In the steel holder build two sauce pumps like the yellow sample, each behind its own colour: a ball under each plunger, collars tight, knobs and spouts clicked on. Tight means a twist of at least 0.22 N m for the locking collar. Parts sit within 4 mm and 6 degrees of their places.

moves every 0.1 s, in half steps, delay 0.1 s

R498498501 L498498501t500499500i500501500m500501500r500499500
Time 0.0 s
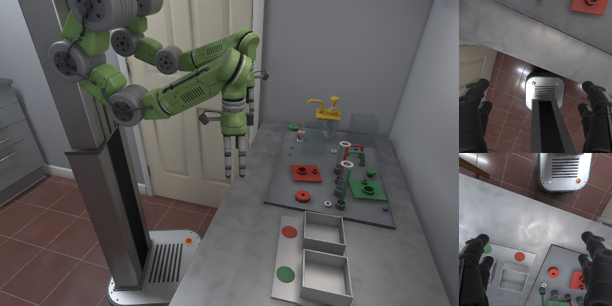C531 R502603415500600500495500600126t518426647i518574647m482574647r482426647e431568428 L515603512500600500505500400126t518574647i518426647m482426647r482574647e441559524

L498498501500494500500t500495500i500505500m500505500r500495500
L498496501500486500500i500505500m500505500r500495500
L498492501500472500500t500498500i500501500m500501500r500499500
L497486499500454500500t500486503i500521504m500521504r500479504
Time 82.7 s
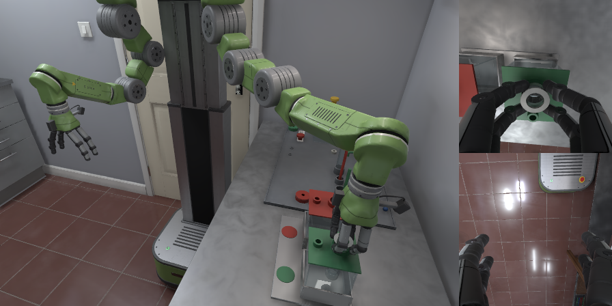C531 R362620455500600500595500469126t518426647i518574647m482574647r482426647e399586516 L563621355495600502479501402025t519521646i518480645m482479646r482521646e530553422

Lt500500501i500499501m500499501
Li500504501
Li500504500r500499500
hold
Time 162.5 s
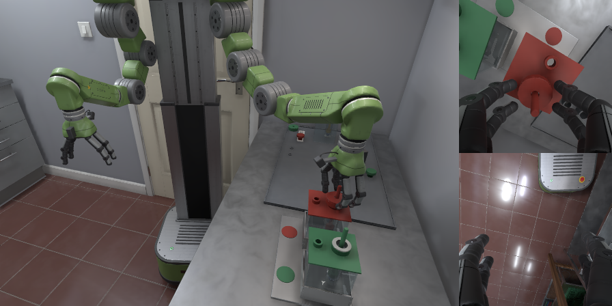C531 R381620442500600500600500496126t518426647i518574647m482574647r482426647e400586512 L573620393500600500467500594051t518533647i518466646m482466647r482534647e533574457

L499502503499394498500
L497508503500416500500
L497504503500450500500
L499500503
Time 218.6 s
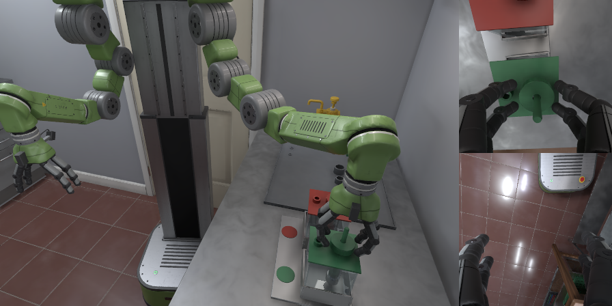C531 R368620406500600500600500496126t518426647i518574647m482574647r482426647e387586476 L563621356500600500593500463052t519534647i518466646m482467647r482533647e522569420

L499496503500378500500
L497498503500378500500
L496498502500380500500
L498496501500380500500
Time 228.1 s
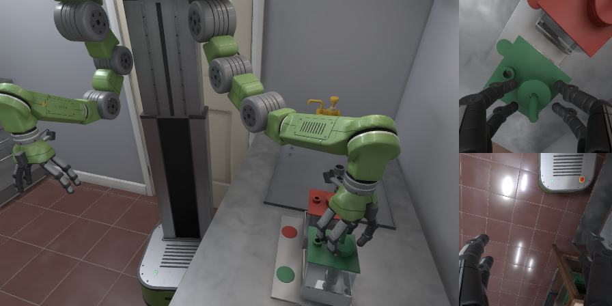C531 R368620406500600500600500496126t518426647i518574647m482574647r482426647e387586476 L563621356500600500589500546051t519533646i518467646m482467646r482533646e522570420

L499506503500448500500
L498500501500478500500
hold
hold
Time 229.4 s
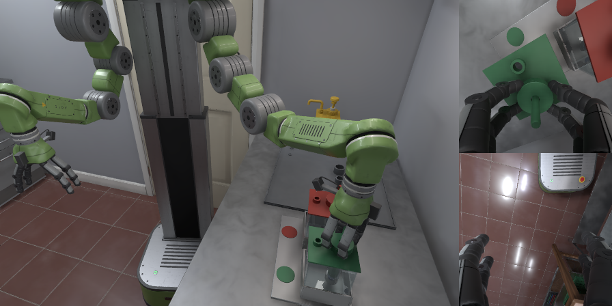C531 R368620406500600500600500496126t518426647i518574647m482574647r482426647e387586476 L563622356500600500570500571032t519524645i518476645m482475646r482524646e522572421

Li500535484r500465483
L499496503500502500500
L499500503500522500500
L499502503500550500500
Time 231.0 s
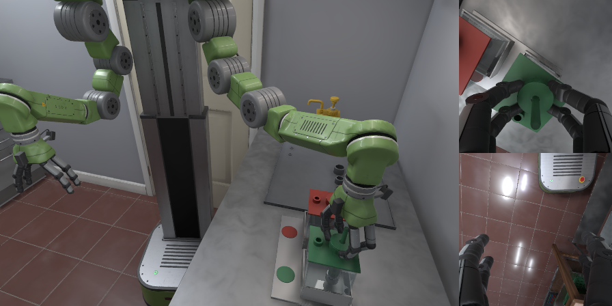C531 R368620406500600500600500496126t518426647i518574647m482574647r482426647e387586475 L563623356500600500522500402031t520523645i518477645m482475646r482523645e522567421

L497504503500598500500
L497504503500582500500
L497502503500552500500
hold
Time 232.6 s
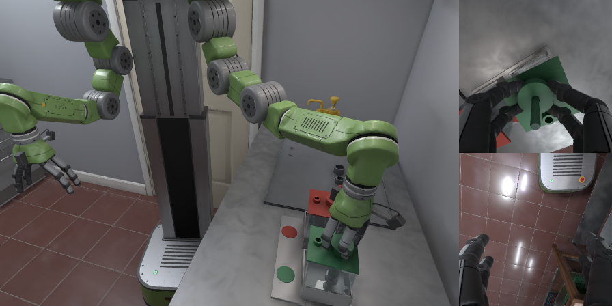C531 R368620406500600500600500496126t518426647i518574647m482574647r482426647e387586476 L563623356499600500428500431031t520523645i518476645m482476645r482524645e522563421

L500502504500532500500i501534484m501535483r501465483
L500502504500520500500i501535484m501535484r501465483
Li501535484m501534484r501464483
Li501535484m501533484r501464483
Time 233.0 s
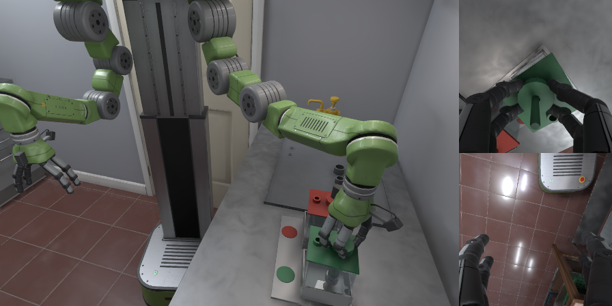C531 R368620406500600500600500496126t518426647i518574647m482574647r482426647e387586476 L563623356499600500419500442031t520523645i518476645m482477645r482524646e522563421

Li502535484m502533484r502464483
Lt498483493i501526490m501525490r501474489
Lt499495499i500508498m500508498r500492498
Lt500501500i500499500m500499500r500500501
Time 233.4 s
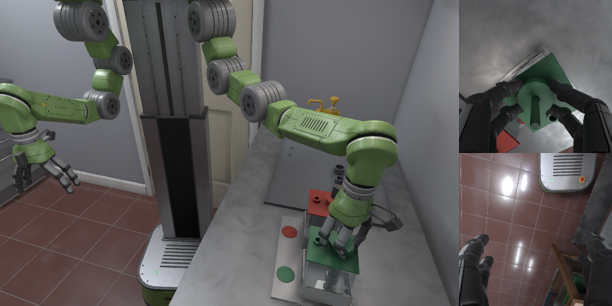C531 R368620406500600500600500496126t518426647i518574647m482574647r482426647e387586476 L563623356500600500419500442032t520524645i518476645m482477645r482524646e522563421

Lt500501500i500499500r500501500
Lt500501500i500499500m500498500
Lt500501500i500498500m500498500r500501499
Lt499506500i500494500m500493500r500505500
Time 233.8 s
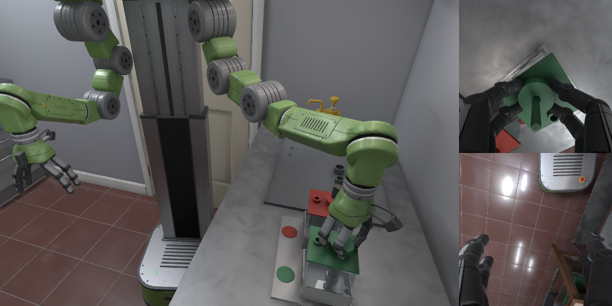C531 R368620406500600500600500496126t518426647i518574647m482574647r482426647e387586476 L563623356499600501418500443037t521526646i518474646m482475646r482527646e522563421

Lt498508501i500493501m500493501r500507501
hold
Lt499502501r500502501
Lm500498500
L496490502
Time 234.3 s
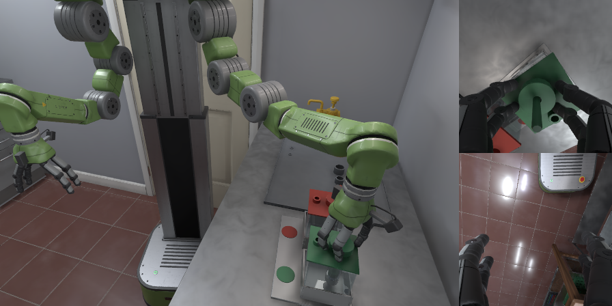C531 R368620406500600500600500496126t518426647i518574647m482574647r482426647e387586476 L563624356499600501418500443051t519534647i518467647m482468647r482534647e522563421

L499478503
L499460503
L497448503r500500499
L497442503
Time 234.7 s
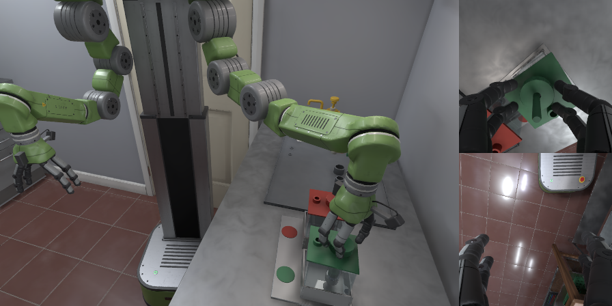C531 R368620406500600500600500496126t518426647i518574647m482574647r482426647e387586476 L563620356499600501418500443051t519534647i518467647m482466646r482533647e522561421

L497444503
L498456501
L498472501
hold
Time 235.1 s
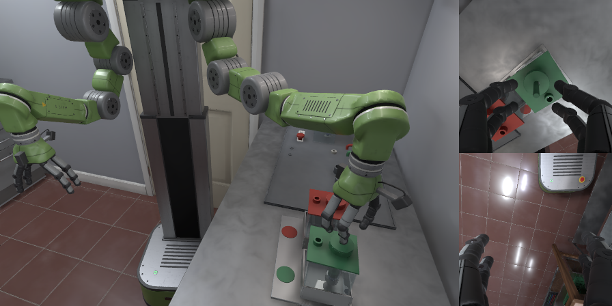C531 R368620406500600500600500496126t518426647i518574647m482574647r482426647e387586476 L563609356500600500418500443051t519534647i518467647m482466646r482533646e522557420

hold
L499498503
hold
L499496503t500496500i500503500m500503500r500497500
L499488503499492498500t500495500i500505500m500505500r500496500
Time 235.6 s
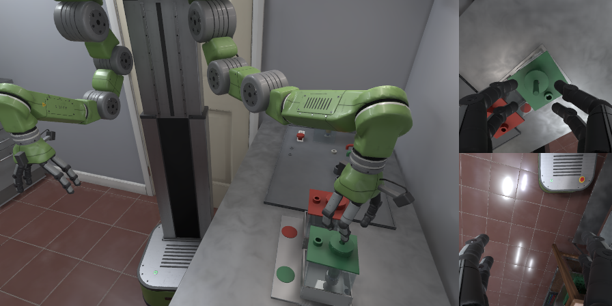C531 R368620406500600500600500496126t518426647i518574647m482574647r482426647e387586476 L563608356499600501418500443050t519533647i518467647m482466646r482533646e522556420

L499478507497478497500t500495500i500505500r500496500
L503466516496458495500t500496500i500505500m500505500r500496500
L509458529496440495500i500502500m500502500r500498500
L520456550494424492500t500490497i500513497m500513497r500487497
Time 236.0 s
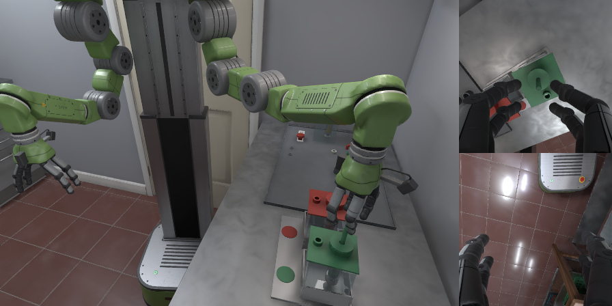C531 R368620406500600500600500496126t518426647i518574647m482574647r482426647e387586476 L564603358502600499431500427038t519527647i518473647m482472647r482528646e521556421

L528462567493412490500t500499500i500501500m500502500r500498500
L532472571495408489500
L532478567498408490500
L529486559500408489500r500502501
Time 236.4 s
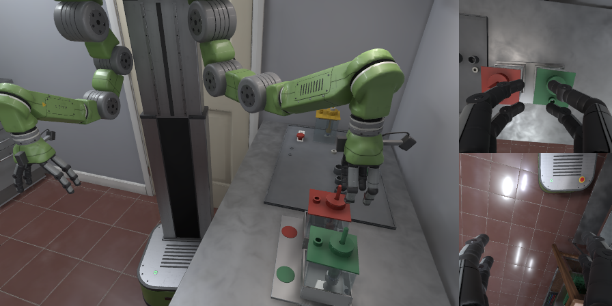C531 R368620406500600500600500496126t518426647i518574647m482574647r482426647e387586476 L570596370510599497486499401034t519525647i518476646m482476646r482525646e521560429

L526490552502406490500
L524492548504406489500
L524494548506408489500
L522498549507408490500
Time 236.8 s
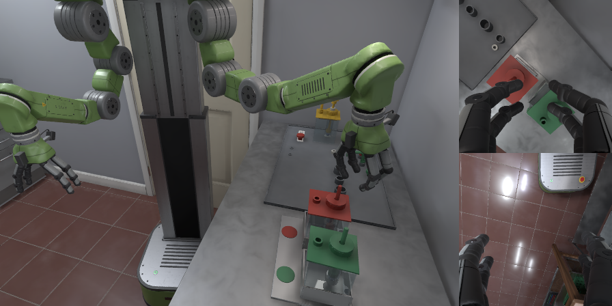C531 R368620406500600500600500496126t518426647i518574647m482574647r482426647e387586475 L577594381516598507550498414035t519526647i518474646m482475646r482526647e521561432

L518502549506408493500
L514510555502408495500
L510518561497408497500
L503528566491408500500
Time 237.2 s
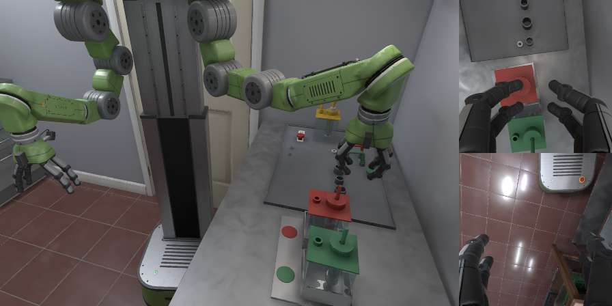C531 R368620406500600500600500496126t518426647i518574647m482574647r482426647e387586475 L580596392512597519593496463035t519526647i518474646m482475646r482526647e524559433

L496534570486408498500
L492540569485408496500
L491542568486410493500
L491546563490408491500
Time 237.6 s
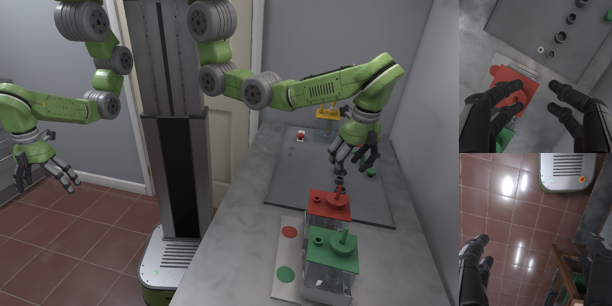C531 R368620406500600500600500496126t518426647i518574647m482574647r482426647e387586475 L580603405502599514596494528035t519526647i518474646m482475646r482526647e523563443

L492554561493408494500
L496568561506412508500
L502582563514416527500
L507594560515418539500
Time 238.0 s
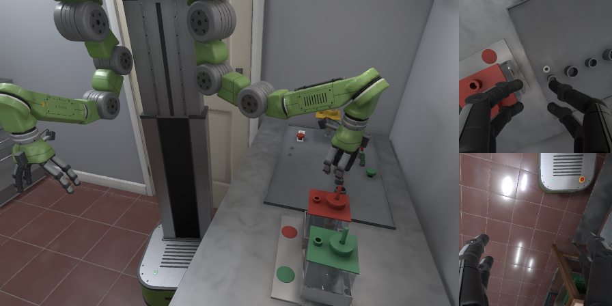C531 R368620406500600500600500496126t518426647i518574647m482574647r482426647e387586475 L579614416496599511566494575035t519526647i518474646m482475646r482526647e521573451

L509600555511420543500
L509592544505428541500
L506576532499440533500
L501554517496458521500
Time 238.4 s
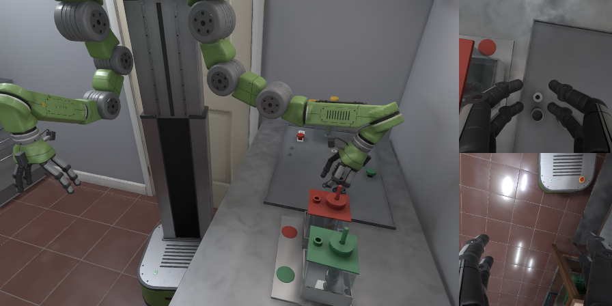C531 R368620406500600500600500496126t518426647i518574647m482574647r482426647e387586475 L580635427458590506512499599035t519526647i518474646m482475646r482526647e534574453

L497532508497474512500
L495514504498488505500
hold
hold
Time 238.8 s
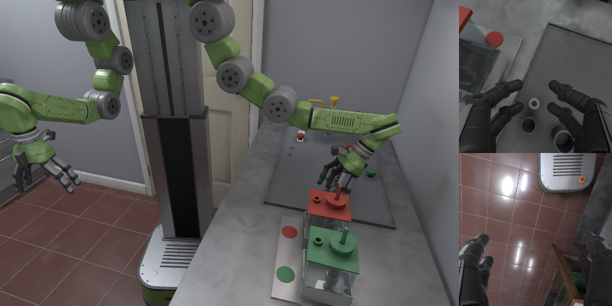C531 R368620406500600500600500496126t518426647i518574647m482574647r482426647e387586475 L580642428449586497495500600035t519526647i518474646m482475646r482526647e540578456

hold
hold
L499500503
L498510501
L498524501
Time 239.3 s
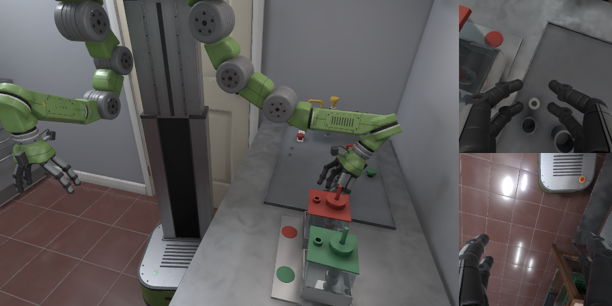C531 R368620406500600500600500496126t518426647i518574647m482574647r482426647e387586475 L580642428450586497495500600035t519526647i518474646m482475646r482526647e539579456

L500544500e505508498
L501558502
L500554500501500497500
L500536500
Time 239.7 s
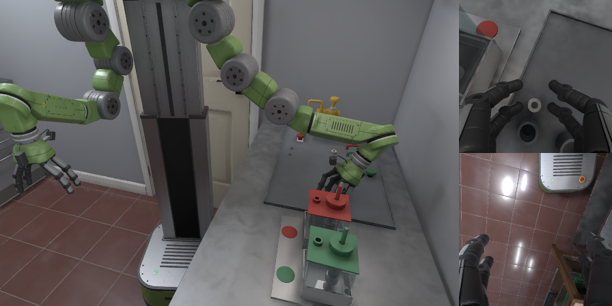C531 R368620406500600500600500496126t518426647i518574647m482574647r482426647e387586475 L580652428449586497495500600035t519526647i518474646m482475646r482526647e541580455

L498518501
hold
hold
Lm500499500
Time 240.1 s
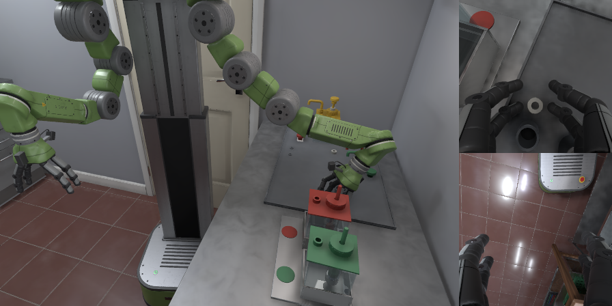C531 R368620406500600500600500496126t518426647i518574647m482574647r482426647e387586475 L581655428451587498495500600035t519526647i518474646m482475646r482526647e542580455

Lt500497500i500503500m500502500r500497500
Lt500491500i500508500m500508500r500492500
Lt500488500i500512500m500511500r500488500
Lt500494500i500505500m500511500r500487500
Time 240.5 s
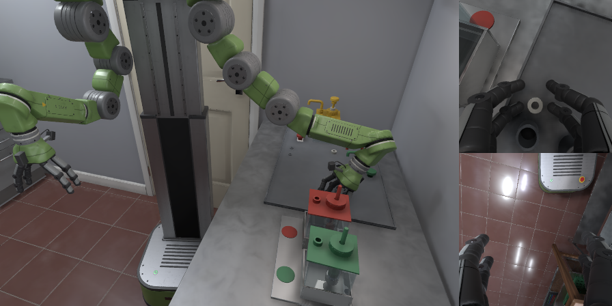C531 R368620406500600500600500496126t518426647i518574647m482574647r482426647e387586475 L581655428451587498495500600025t519520647i518479647m482478647r482526647e542581455

Lt500496500i500505500m500505500r500493499
Li500503500m500503500r500491499
Lr500491499
hold
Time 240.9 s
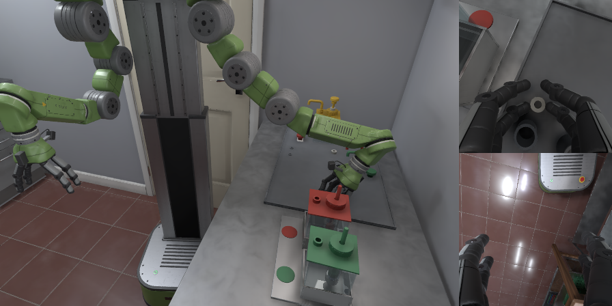C531 R368620406500600500600500496126t518426647i518574647m482574647r482426647e387586475 L581655429451587498495499600012t519514647i518486647m482486647r482523648e542580455

hold
Lr500489498
L496502500r500487497
L496494500r500485497
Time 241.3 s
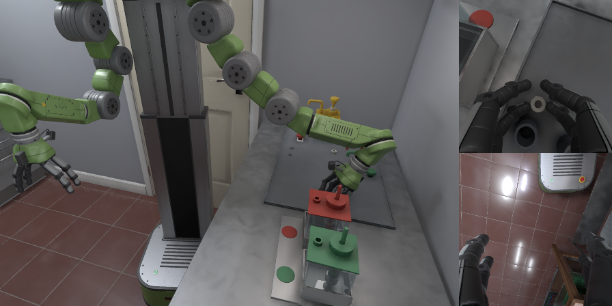C531 R368620406500600500600500496126t518426647i518574647m482574647r482426647e387586475 L581655429451587499495499600011t519514647i518486647m482486647r482523649e542580455

L497480499r500487497
L498450501498512495500r500489497
L497420499497526488500m500505499
L498392490496538482500m500507498r500491497
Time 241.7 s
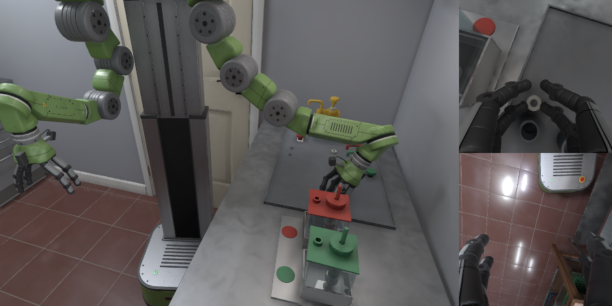C531 R368620406500600500600500496126t518426647i518574647m482574647r482426647e387586475 L581649428453588500500500600011t519514647i518486647m482481648r482514647e540581455

L505378476496544477500m500508498
L516382451495546478500m500509497r500492497
L525394428493550479500m500510497
L530410410496558482500m500511496r500492496
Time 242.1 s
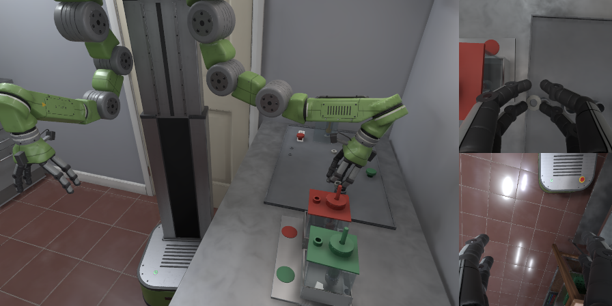C531 R368620406500600500600500496126t518426647i518574647m482574647r482426647e387586475 L583626421469595508531502595011t519514647i518486647m482481648r482513647e534572452

L530422401503568483500m500512496
L526432392510580483500m500513496
L521442390511588480500m500513496
L507450394511592480500m500513495
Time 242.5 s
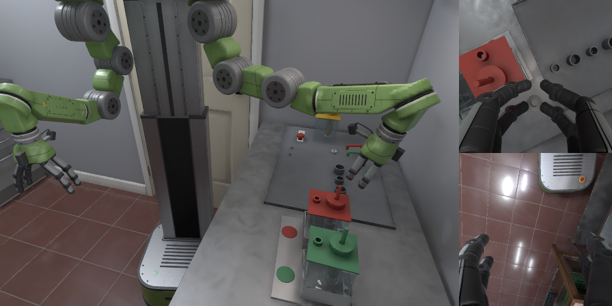C531 R368620406500600500600500496126t518426647i518574647m482574647r482426647e387586475 L590611400489597523574493567011t519514647i518486647m482483648r482515647e537559437

L492458403511590480500m500513495
L475470419514590483500m500513495r500490496
L463480433518588486500m500513495r500489496
L453488440519586485500m500514495
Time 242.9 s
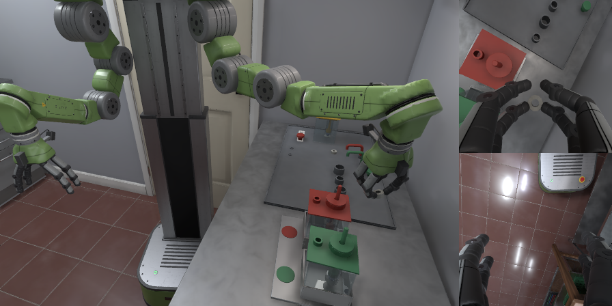C531 R368620406500600500600500496126t518426647i518574647m482574647r482426647e387586475 L589604383515594529597480516011t519514647i518486647m482484647r482516647e530554423

L450490441518586486500r500488496
L444490444522584499500m500514495
L443490447528580514500m500514495r500487495
Re499502498 L450496452532570518500m500514495e478454470
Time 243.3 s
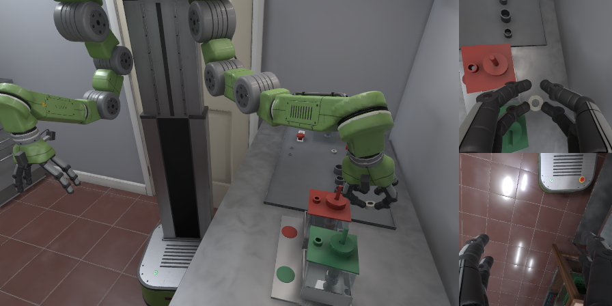C531 R368620406500600500600500496126t518426647i518574647m482574647r482426647e387586476 L578601369540588525582478448011t519514647i518486647m482485647r482516647e517557421

L459504463531560515500m500515495r500486495e484470470
L475506478524544509500e488492479
L488512492516526506500m500515494r500485494e495506489
L496504500506512504500e498500496
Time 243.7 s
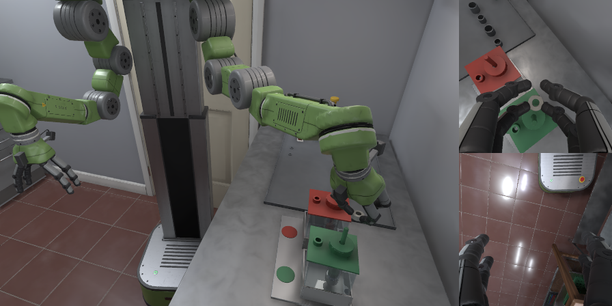C531 R368620406500600500600500496126t518426647i518574647m482574647r482426647e387586476 L571602362542587527557498418011t519514647i518486647m482485647r482516647e513552416

L498502505r500484494
Lm500515494
Lr500483494
Lm500516493r500483493
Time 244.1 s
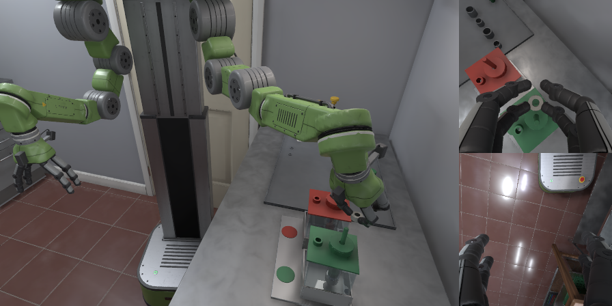C531 R368620406500600500600500496126t518426647i518574647m482574647r482426647e387586476 L571603362541587527554500416011t519514647i518486647m482485647r482516647e513552415

L498498501
L491498495r500482493
L478498486502500499500
L469498479503500501500
L465498476r500481492e491496475
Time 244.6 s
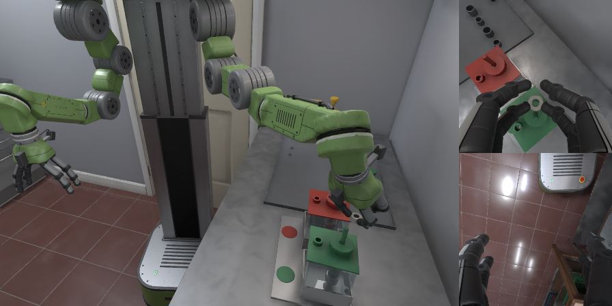C531 R368620406500600500600500496126t518426647i518574647m482574647r482426647e387586476 L569603360541587528555501416011t519514647i518486647m482485647r482516647e513552414

L475502483501500502500m500517493e494502481
L486508493e498504490
L496508500m500517492r500480492e500504496
L499510503e501506497
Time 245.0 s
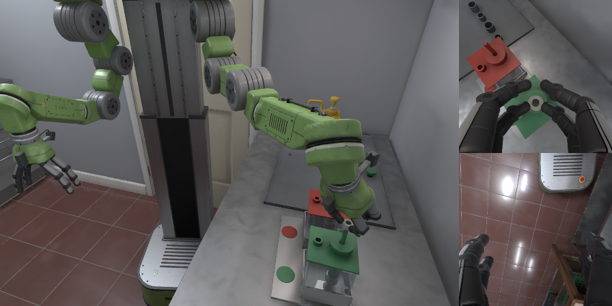C531 R368620406500600500600500496126t518426647i518574647m482574647r482426647e387586476 L564604356541587529555502416011t519514647i518486647m482485647r482516647e511551411

L500510504r500480491e501506497
L499510503m500518492r500480491e501506497
L499508503r500479491
hold
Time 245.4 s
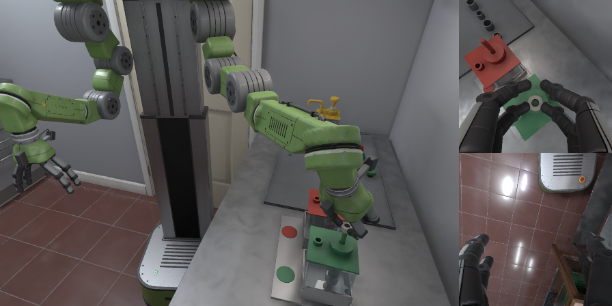C531 R368620406500600500600500496126t518426647i518574647m482574647r482426647e387586476 L564607356540587529555502416011t519513647i518486647m482485647r482515647e511553411

Lm500519492r500479491
hold
hold
L499502503
L499512503m500520491r500478490
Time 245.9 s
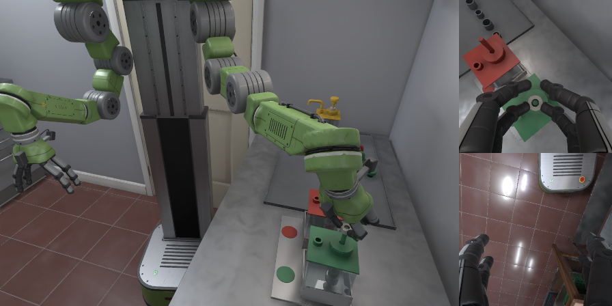C531 R368620406500600500600500496126t518426647i518574647m482574647r482426647e387586476 L565607356541587529555502416011t519513647i518486647m482485647r482515647e511553411

L497524503
L497536503
L498536501
L499528503m500521491r500477490
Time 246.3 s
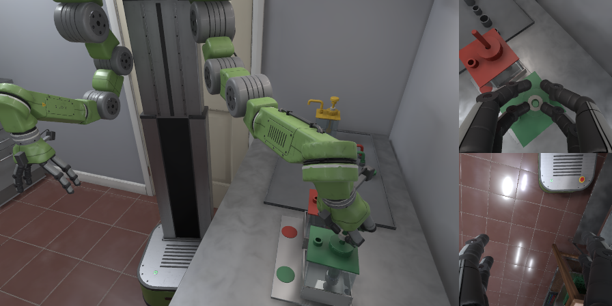C531 R368620406500600500600500496126t518426647i518574647m482574647r482426647e387586476 L564612357541587529555502416011t519514647i518486647m482485647r482515647e511555411

L499514503
hold
Lr500477489
hold
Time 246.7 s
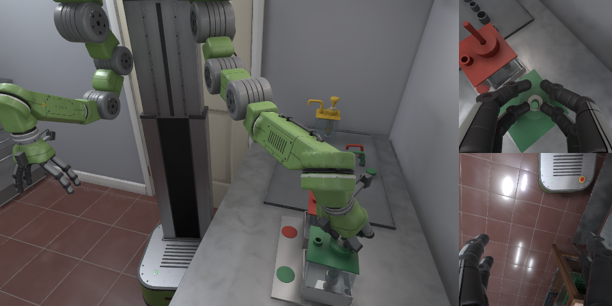C531 R368620406500600500600500496126t518426647i518574647m482574647r482426647e387586476 L565616356541587529555502416011t519513647i518486647m482485647r482515647e511557411

hold
Lt500506500i500494500m500516492r500483491
Lt500512500i500488500m500509493r500490492
Lt500514500i500486500m500503494r500496493
Lm500501495r500499495
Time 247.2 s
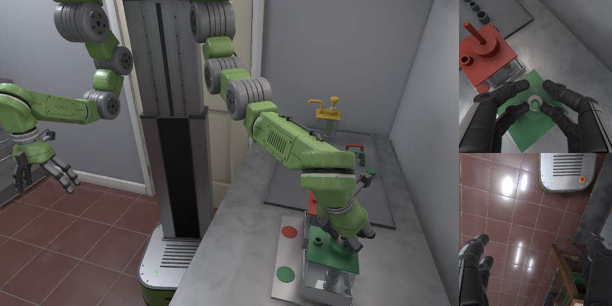C531 R368620406500600500600500496126t518426647i518574647m482574647r482426647e387586476 L565616356541587529555502416022t519520647i518481647m482484646r482515645e511557411

Lm500499497r500501497
Lm500498499r500503500
Li500499500m500496501r500505502
Lm500494503r500507503
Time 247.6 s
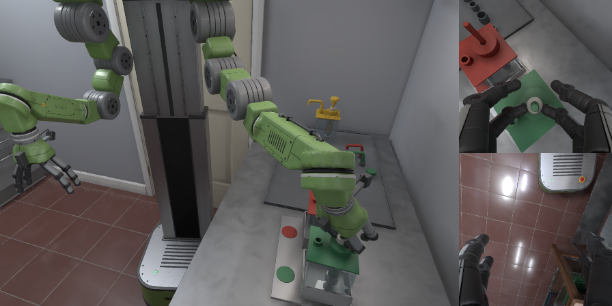C531 R368620406500600500600500496126t518426647i518574647m482574647r482426647e387586476 L565616356541587529555502416041t519529647i518472647m482482642r482517641e511557411

L499492503m500491504r500509504
L499480503r500508503
L499462503m500495502
L497446503
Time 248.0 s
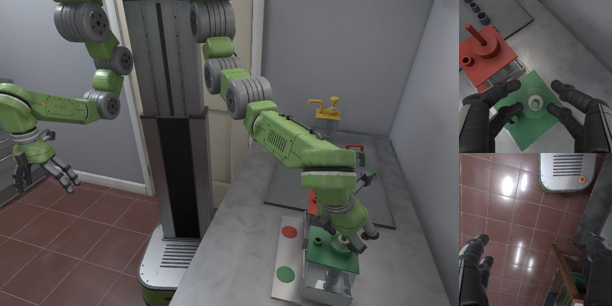C531 R368620406500600500600500496126t518426647i518574647m482574647r482426647e387586476 L565615356541587529554502416042t519529647i518471647m482473646r482526646e511557411

L497444503
L497456503
L499474503
hold
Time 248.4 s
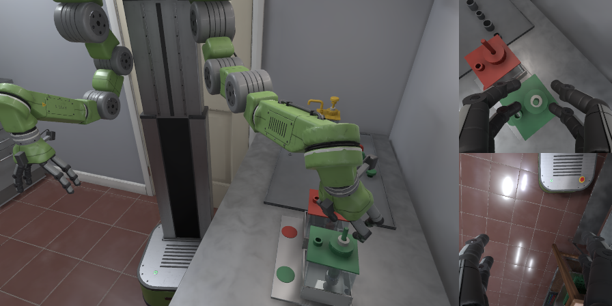C531 R368620406500600500600500496126t518426647i518574647m482574647r482426647e387586476 L564605357541587528554502416042t519529647i518471647m482471647r482528646e511552411

hold
L499498503
Lt500499500i500501500m500501500
L500496511500504500500t500497499i500503499m500503499r500498500
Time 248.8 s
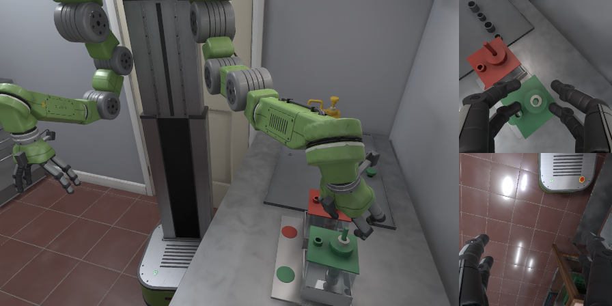C531 R368620406500600500600500496126t518426647i518574647m482574647r482426647e387586476 L565604356541587529555502416042t519529647i518471647m482471647r482528646e511552411

L506494524500510500500t500492498i500511497m500511497r500490498
L519492546500522500500t500497499i500503499m500503499r500497499
L530488572500534500500t500493499i500510498m500510498r500490498
L540484598500544500500t500503501i500496502m500496502r500503501
